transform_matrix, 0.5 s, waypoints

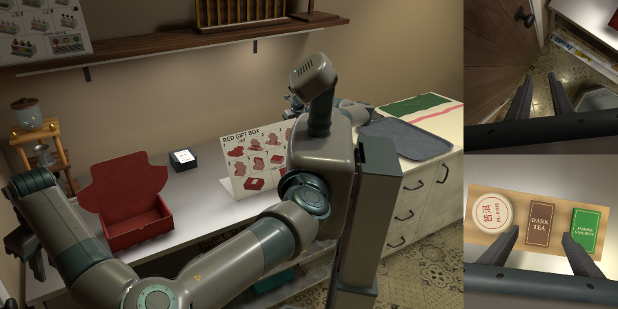R 199 -859 954, 20 -23 -95, -75 -67 0, 84. L 630 466 1240, 26 -3 -97, -14 -99 0, 30. Base. Camera 65 881 1871, 22 -82 -52, -97 -25 -3
right matrix: 0.635 -0.746 0.202 0.199 -0.710 -0.666 -0.228 -0.859 0.305 0.001 -0.952 0.954; gripper: 0.084
left matrix: 0.956 -0.138 0.258 0.630 -0.134 -0.990 -0.032 0.466 0.260 -0.004 -0.966 1.240; gripper: 0.030
base: 0.000 0.000 0.000

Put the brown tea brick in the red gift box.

right matrix: 0.628 -0.751 0.203 0.214 -0.714 -0.660 -0.233 -0.871 0.310 0.001 -0.951 0.890
left matrix: 0.956 -0.138 0.258 0.630 -0.134 -0.990 -0.034 0.466 0.260 -0.002 -0.966 1.240
